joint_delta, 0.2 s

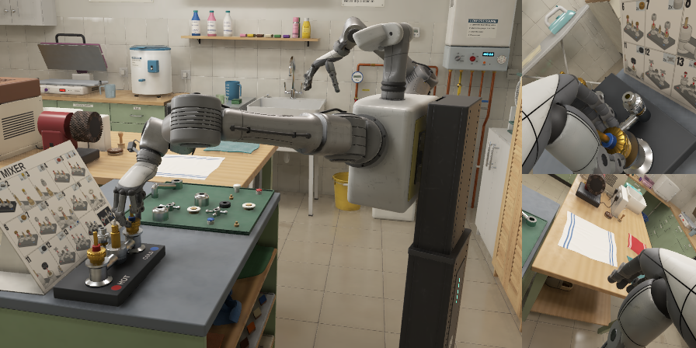R joints 26 97 17 111 -84 93 -150, 446 -401 1237, 0 0 -100, 100 0 0, 104, tips 9 -10 133, 25 112 135, 7 113 135, -11 113 131. L joints 81 82 -91 118 73 -101 148, 562 486 978, 0 0 -100, 11 -99 0, 31, tips 14 -25 134, 25 -71 135, 6 -73 135, -11 -44 66. Torso joints 699. Base. Camera -351 1361 1464, 49 -82 -28, -86 -52 2

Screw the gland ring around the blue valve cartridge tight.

L471563494571363617305485t502475493i498514496m500513496r500500497 B500500500
